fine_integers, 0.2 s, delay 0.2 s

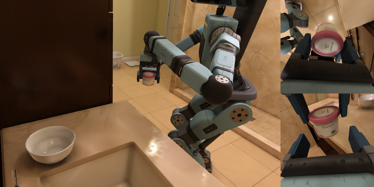R 399 374 993, -17 99 0, 99 17 0, 94. L 390 420 1035, 0 0 -100, 99 17 0, 71. Camera 245 1368 1396, 17 -88 -44, -97 -22 6
39854,37393,99280,-10837,-12883,-10789,9400,38999,41999,103530,-20192,-23997,-20,7069

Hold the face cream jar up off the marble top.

38993,41887,99262,-10848,-12889,-10782,5400,38986,42016,103573,-20201,-24004,-15,6070
